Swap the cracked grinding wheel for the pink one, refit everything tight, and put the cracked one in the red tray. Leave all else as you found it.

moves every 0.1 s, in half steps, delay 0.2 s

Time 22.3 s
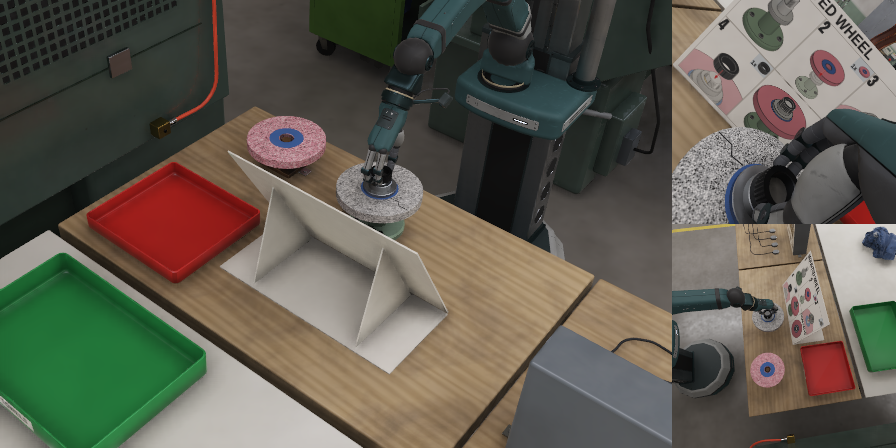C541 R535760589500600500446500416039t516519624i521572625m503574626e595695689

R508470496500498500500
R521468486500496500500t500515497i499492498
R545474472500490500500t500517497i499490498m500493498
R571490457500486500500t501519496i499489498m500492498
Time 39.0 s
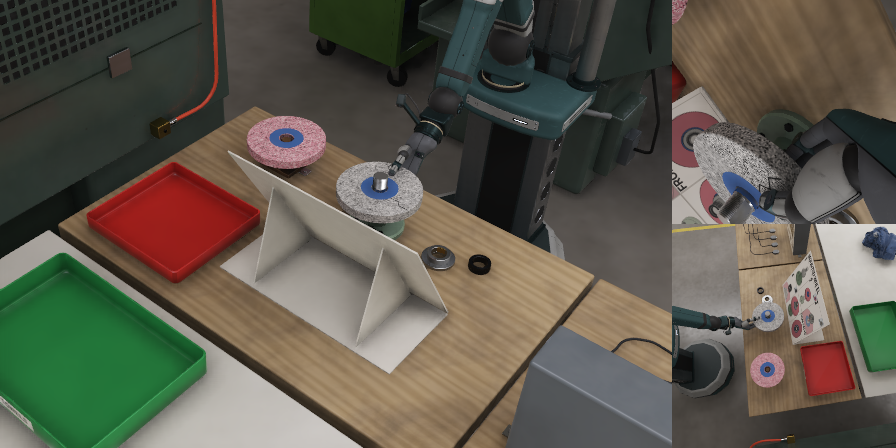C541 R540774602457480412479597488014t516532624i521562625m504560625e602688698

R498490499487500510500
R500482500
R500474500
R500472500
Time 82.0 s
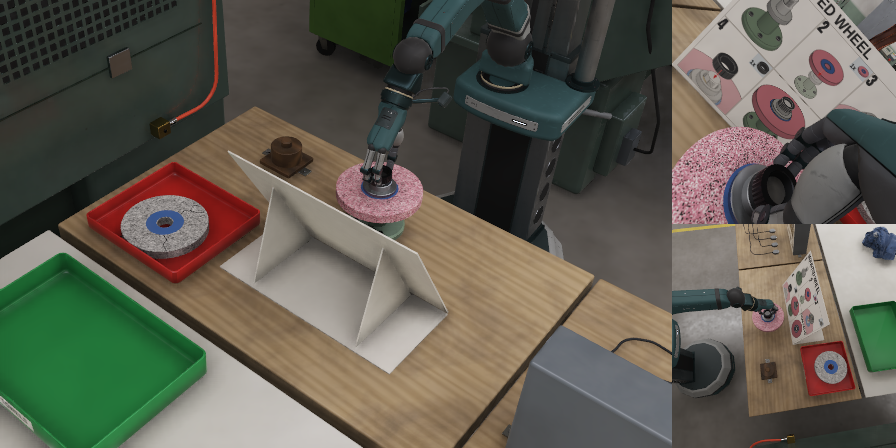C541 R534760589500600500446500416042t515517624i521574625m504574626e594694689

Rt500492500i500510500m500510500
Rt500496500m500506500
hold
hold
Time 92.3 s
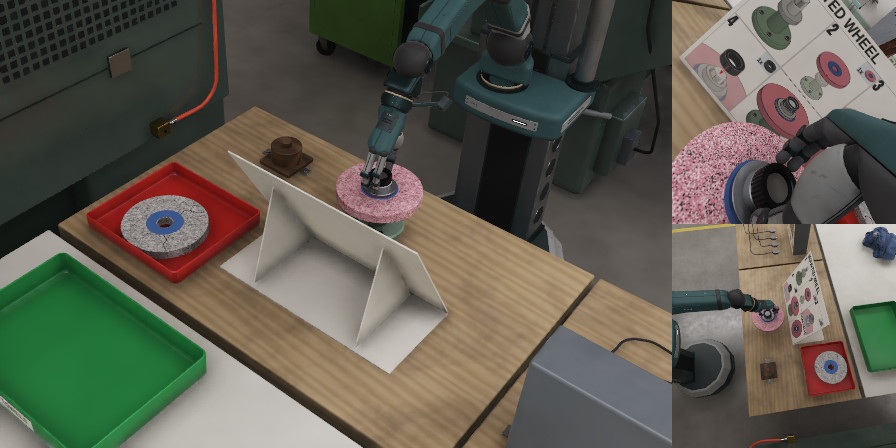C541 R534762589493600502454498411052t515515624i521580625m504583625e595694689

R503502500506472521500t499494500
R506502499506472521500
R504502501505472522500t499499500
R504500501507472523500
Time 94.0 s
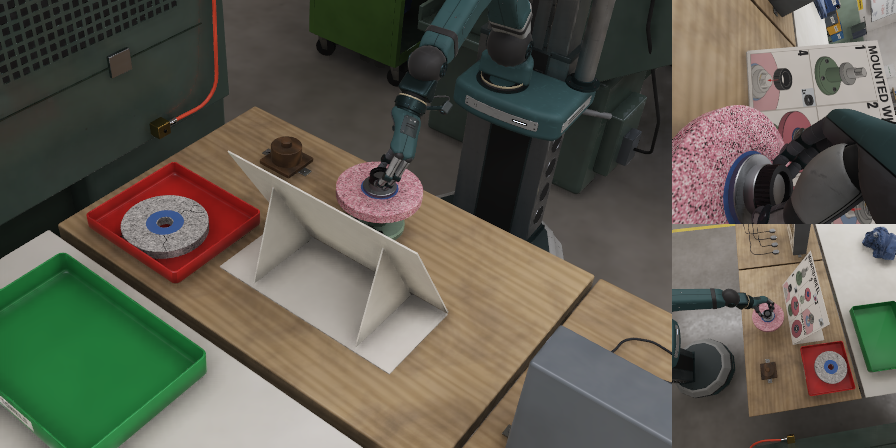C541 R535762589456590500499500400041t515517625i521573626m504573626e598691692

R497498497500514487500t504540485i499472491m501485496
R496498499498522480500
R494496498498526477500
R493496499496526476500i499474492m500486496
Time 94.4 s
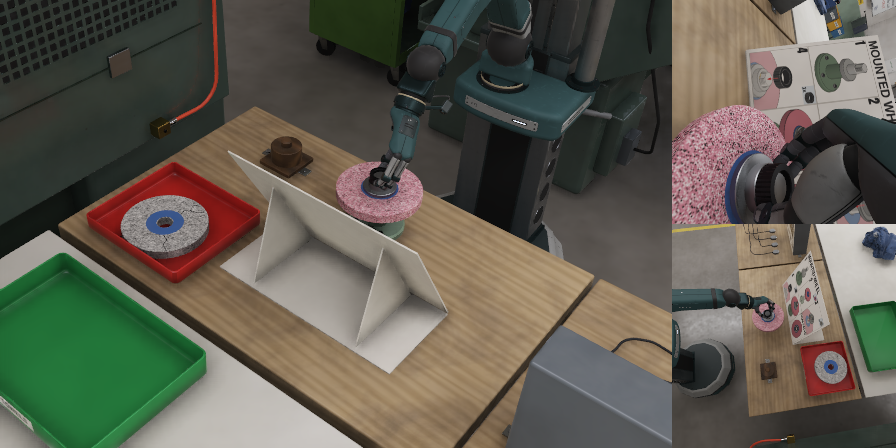C541 R535763590462592503493500400038t514520624i522572625m504573625e597692691

R492496501495528478500t508540485i498476492m500487496
R492496504494528479500t510538487i498478493m500488497
R490496502494528479500t511536488i498480494m500489497
R489496504494528479500t512535489
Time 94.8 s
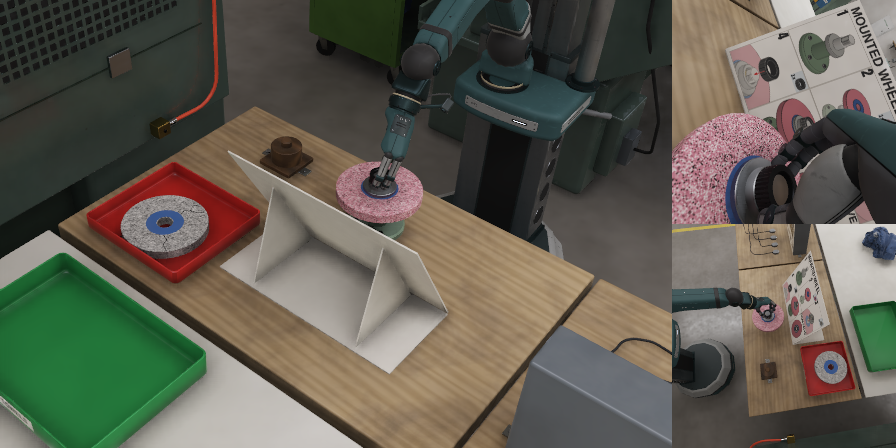C541 R535763589476597505477500403037t509519624i523570625m505573625e596694689

R491496505492530481500i498481494
R491496505492530481500t513534489m499489497
R491496505490530481500
R491496505488530483500t514534489
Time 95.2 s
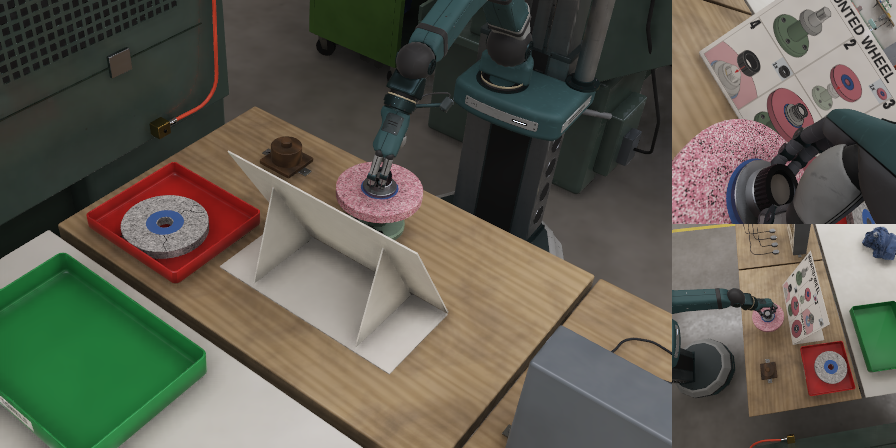C541 R535762589492600503456500410038t509519624i523571625m505573625e594695688

R492496506488530483500i497480494
R491496508488530483500t517534489
R488496508485532483500
R488498508487528487500t510521496i498488497m500492499
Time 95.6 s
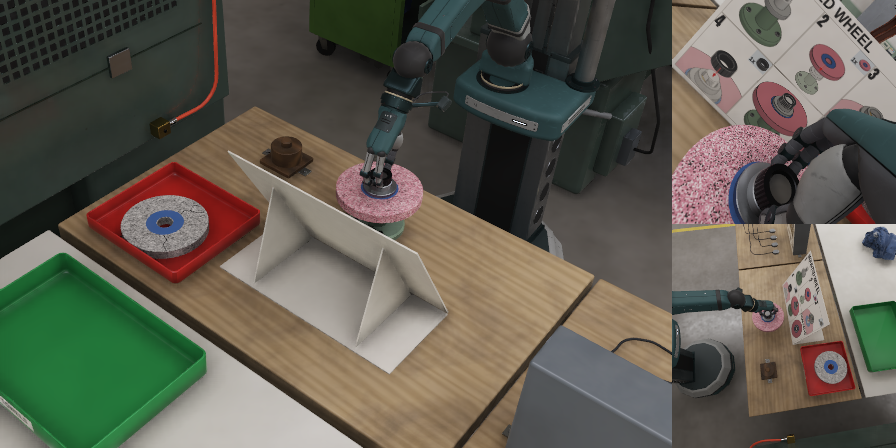C541 R535762589503600498441500419037t510520624i523570625m504574625e594694689

Rt498503500i500499500m500498500
R490498510497508497500t496498500i500503500m500501500
Rt497496500i500505500m500503500
Rt498492499i500508500m500507500
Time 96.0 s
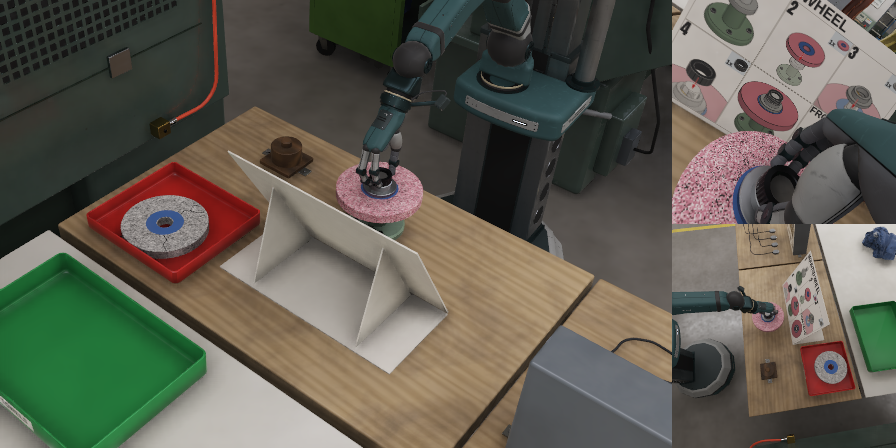C541 R535762589511599489429500429038t513519624i524570626m504575625e594694690

Rt502492499i498509499m500508500
Rt504496500m500503500
R500500500t504500500i498502500
R501500498502496501500m500498500
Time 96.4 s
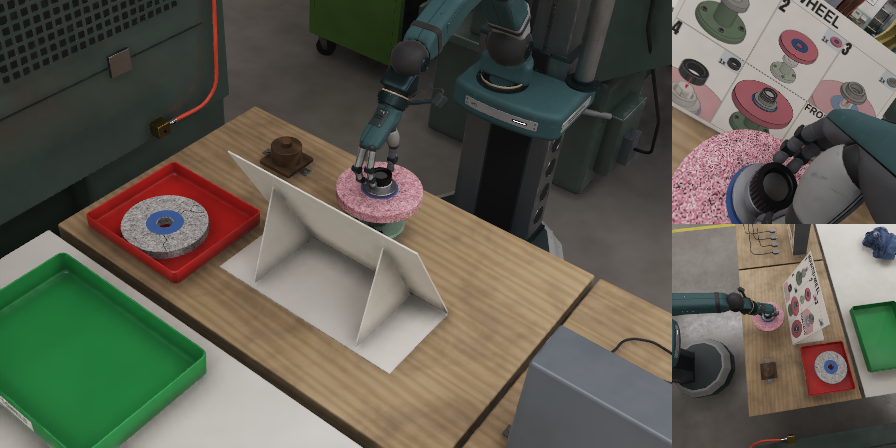C541 R533762590511599488428500431056t512511624i523580625m504582625e594693691

R503500497505488507500t501502500
R503500497508478512500
R504500498510472516500
R504500498512470517500
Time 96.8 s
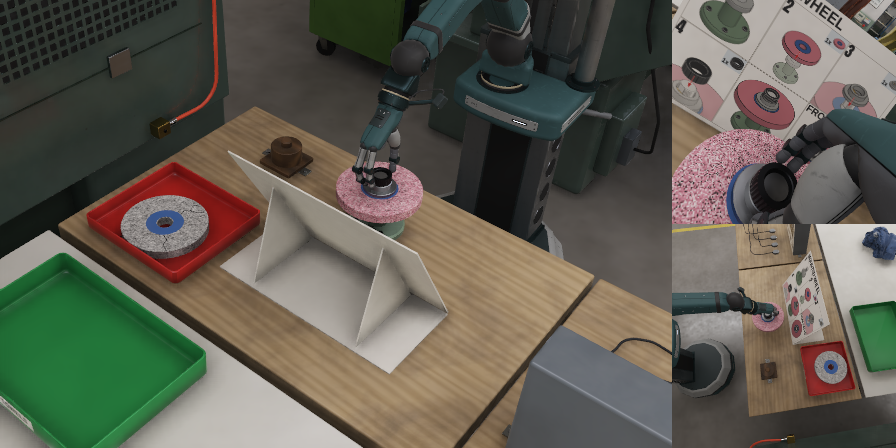C541 R534762590510599490431500428054t514512624i521581625m504581625e594694690

R504500498512472517500
R504502498512472517500
R504502498510470519500
R505500497510472519500
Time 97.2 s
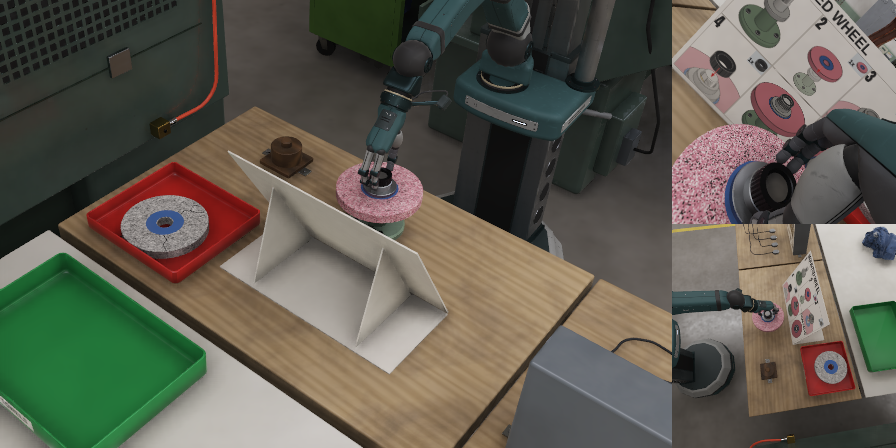C541 R534762589498600499446498416053t515513624i521581625m504581625e594694689

R504500498510474516500
R504500498508480512500
hold
hold
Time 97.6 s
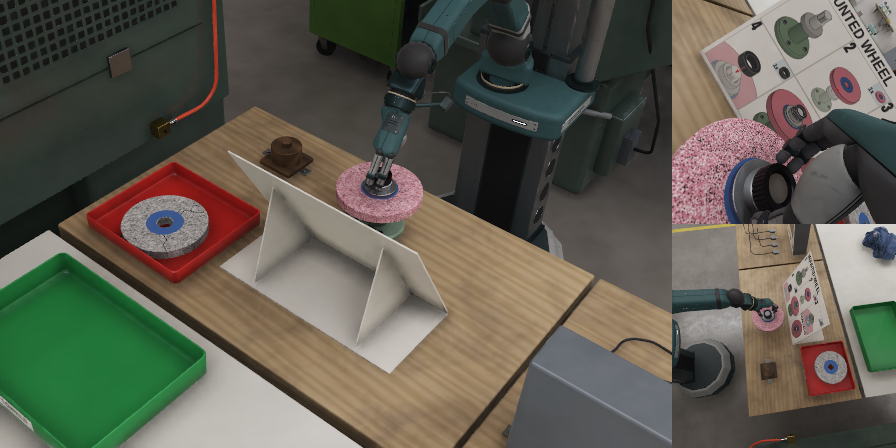C541 R534762589485599505465499406053t515513624i521581625m504581625e595694689

R500500500500500500500t501504500i500496500m500496500
Rt501512500i500488500m500488500
Rt500512500i500488500m500488500
Rt500503500i500494500m500495500
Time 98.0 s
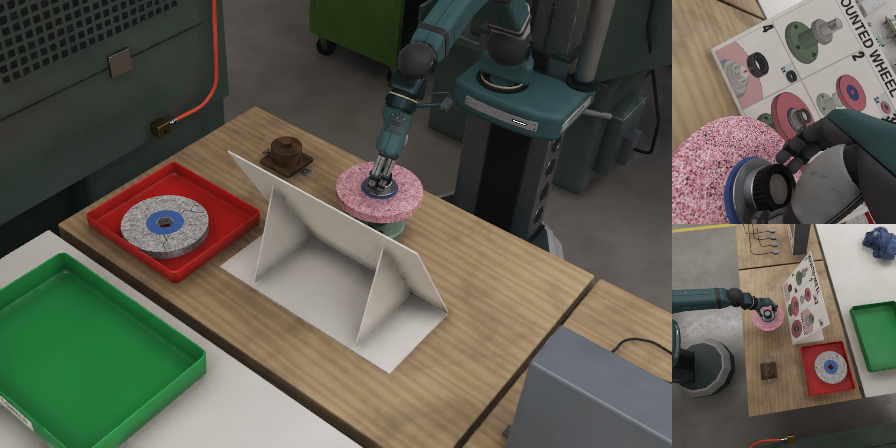C541 R534762589482598506469500405052t515513624i521580625m504580625e595694689

Rt501510498i499493498m500497498
Rt502526494i499484496m501492497
Rt504539487i499476492m501487495
R499498502498510493500t504539486i499475491
R496498502494520485500t504540485i499473491m500485495
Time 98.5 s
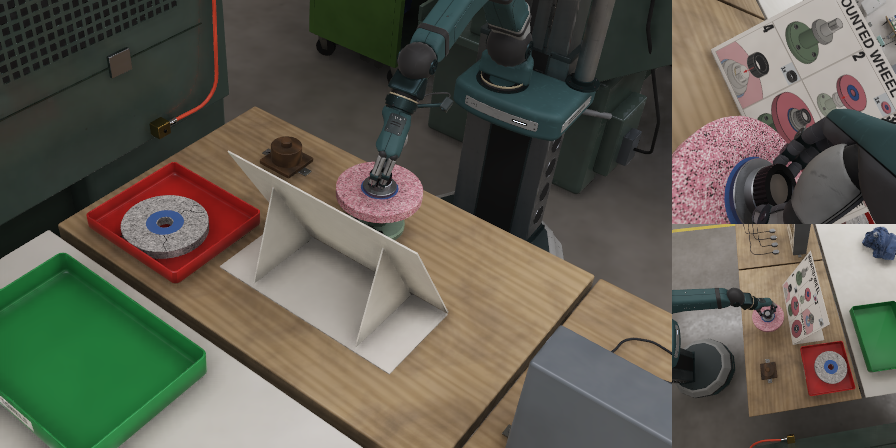C541 R535762589482598506469500405038t515519624i521572625m504573625e595694689

R493498502491528482500
R492498504490530481500
R491498505490532481500t508540486i497475492
R489498507490532481500t510539486i497477492
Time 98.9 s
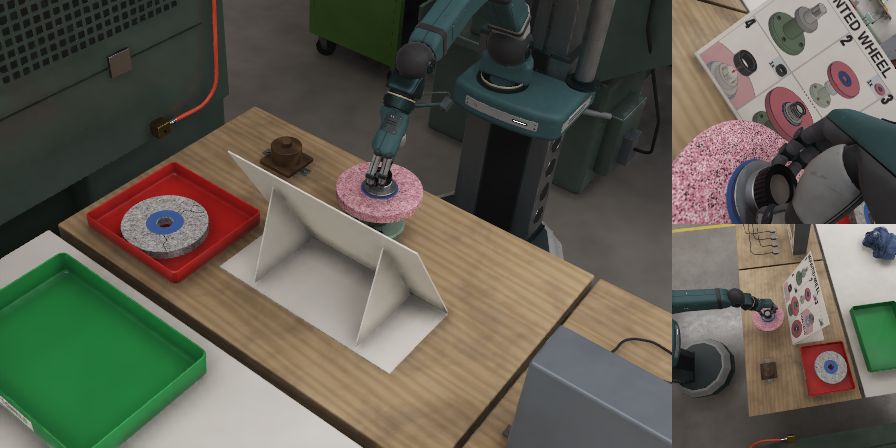C541 R535762589492600503456500410037t511519624i523570625m504573625e595695688

R489498507487532481500t512537488i497478493
R488498508486532483500t512531491i498482494m500487496
R488498508489524488500t506513498i499493498m500494499
Rt502499500i500501500m500500501
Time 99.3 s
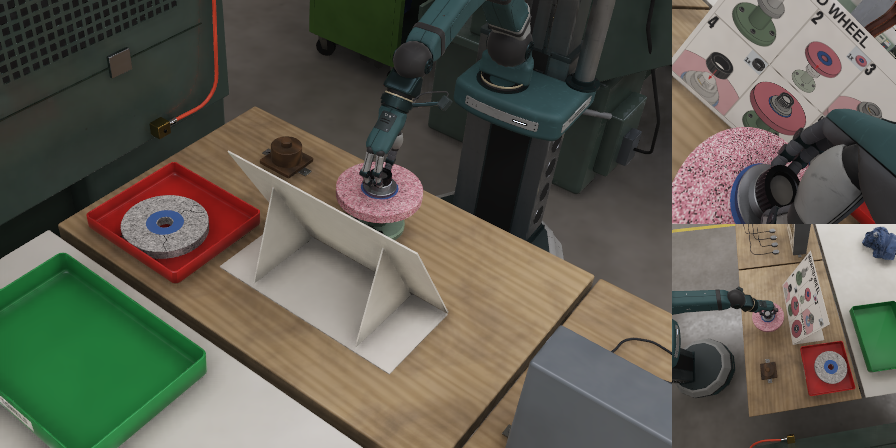C541 R535762589505600496438500421037t506520624i523570625m504574625e594694689

Rt503497500i499503500m500502500
Rt503495500i499505500m500504499
Rt505491500i499510500m500510499
Rt506493501i498510500m500505500
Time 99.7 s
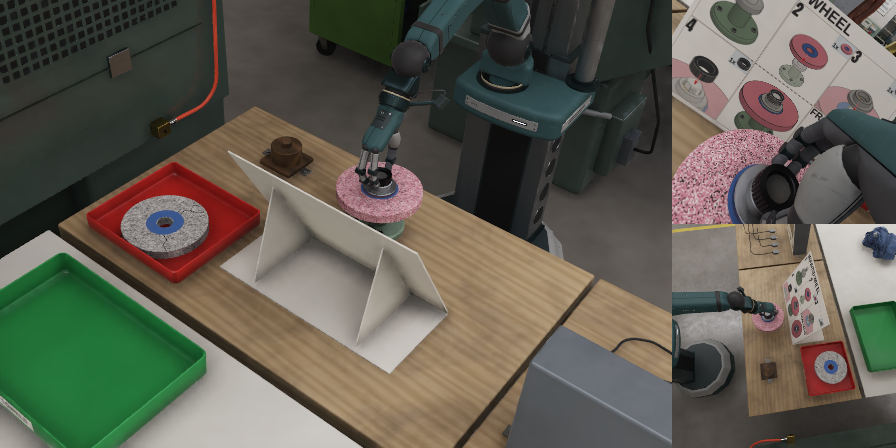C541 R534762589508599492432500426042t507517623i523573626m504575626e594694690

Rt505498501i499505500
R500500500t503502501i499500500
Rt502503500
hold
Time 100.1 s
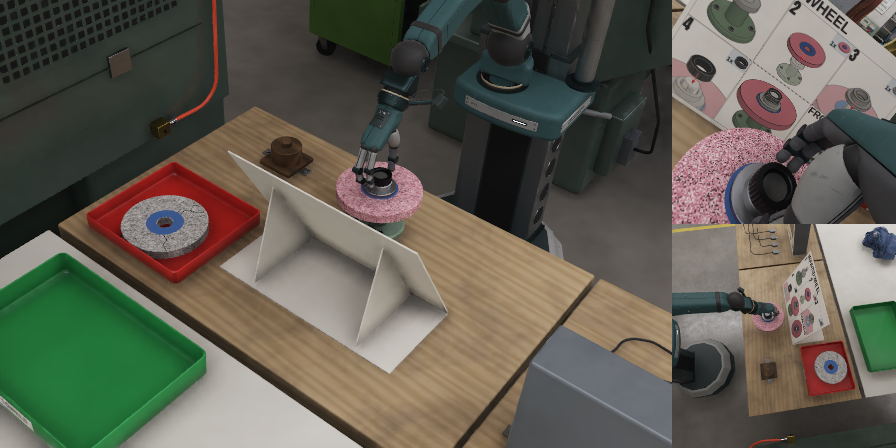C541 R533762590509599492432500427055t514511625i521582626m504581625e594694690

hold
R503480500t501490500i500510500m500510500
R503458500t500484500i500515500m500515500
R503430500
R505416504500498500500t500493500
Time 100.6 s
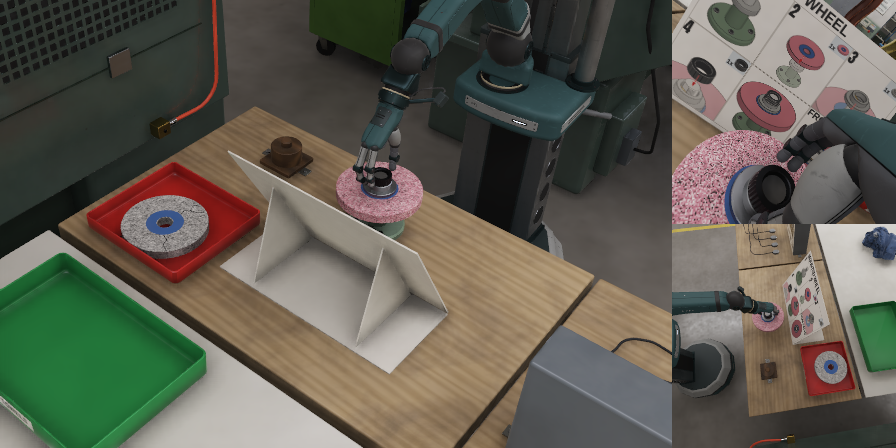C541 R534758589509599492432500427071t515504625i521590626m504590626e595693691

R518414522503496503500
R532424547505492504500
R545444568505488507500
R554464580506484508500
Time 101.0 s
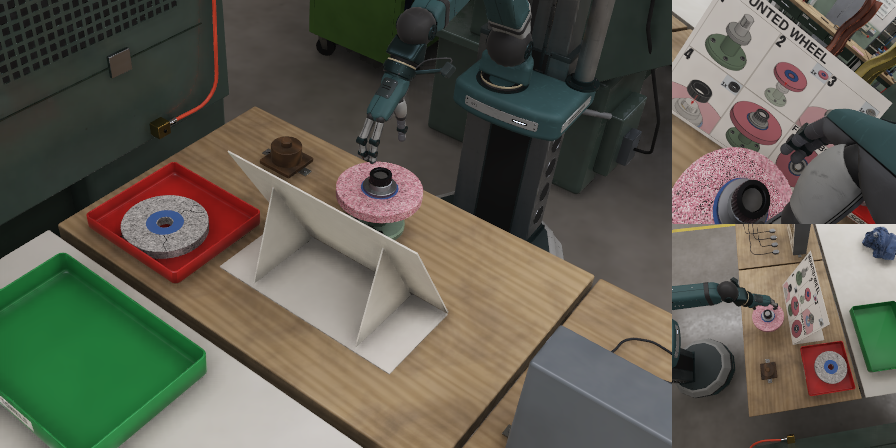C541 R536743592508599493434500425084t515497625i521596626m504596625e596691693

R555474581508484509500
R550478575508486506500
R538484557506490505500
R525490539506492502500
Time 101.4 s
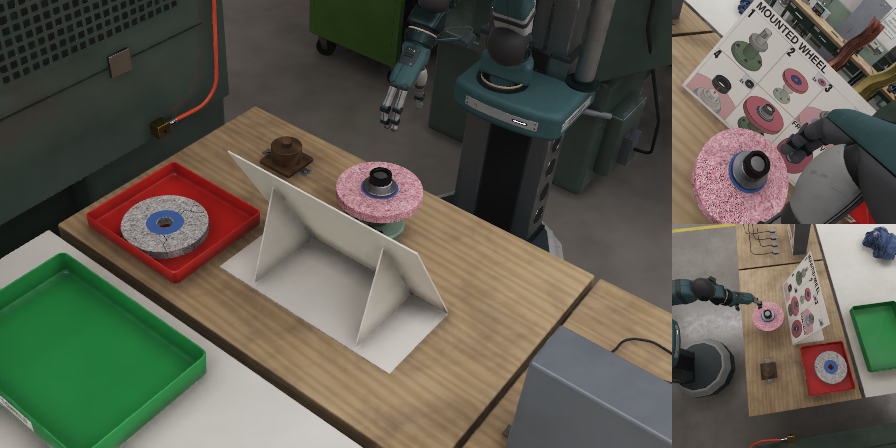C541 R546736609502600497442499419084t515497625i521596626m504596625e606683708

R513496519
hold
hold
R500500500500500500500
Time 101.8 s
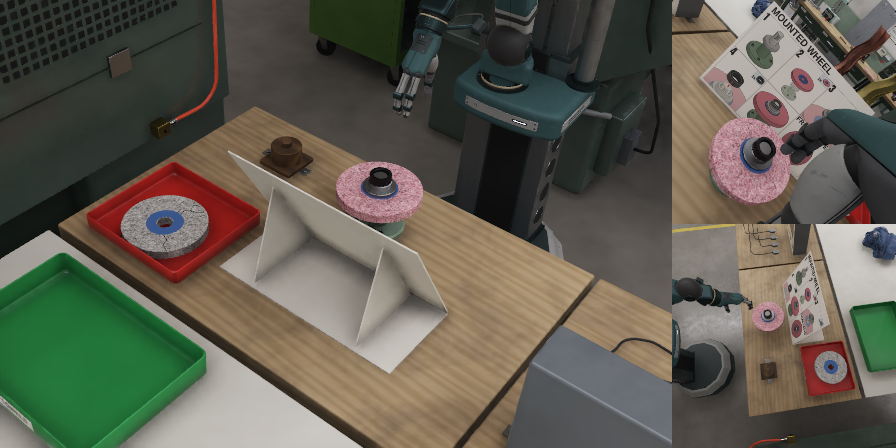C541 R551734616500600500445500416084t515497625i521596626m504596625e612680716

R500500500
hold
hold
hold
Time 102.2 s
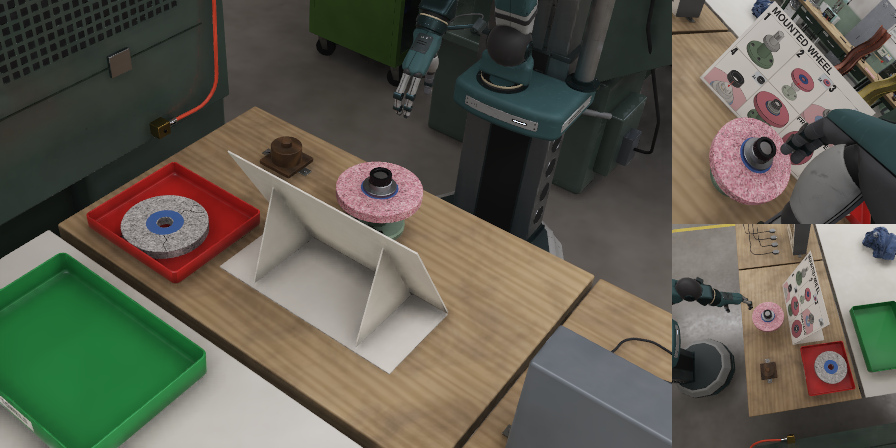C541 R551734616500600500445500416084t515497625i521596626m504596625e612680716

hold
hold
hold
hold
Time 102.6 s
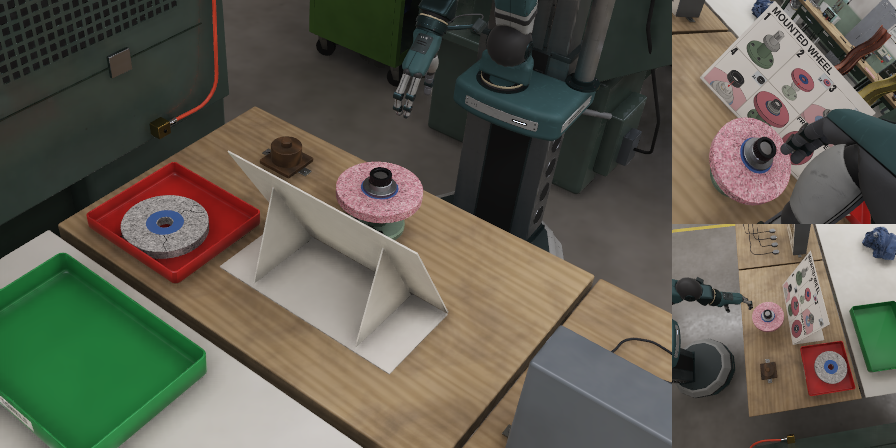C541 R551734616500600500445500416084t515497625i521596626m504596625e612680716

hold
hold
hold
hold
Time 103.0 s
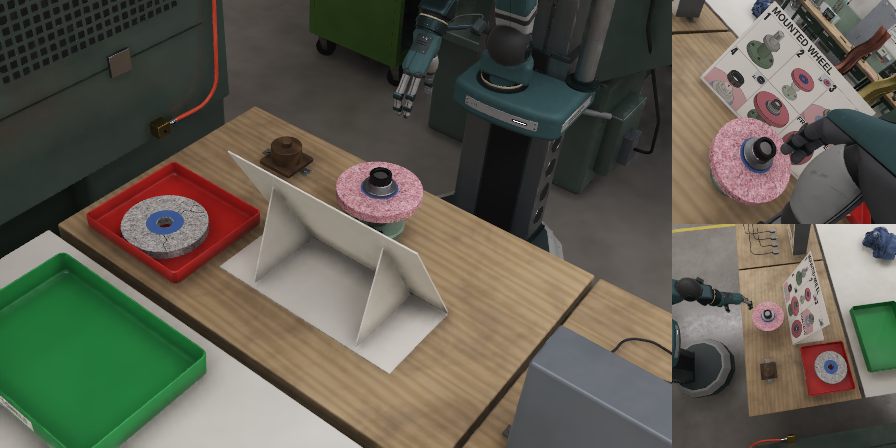C541 R551734616500600500445500416084t515497625i521596626m504596625e612680716

done
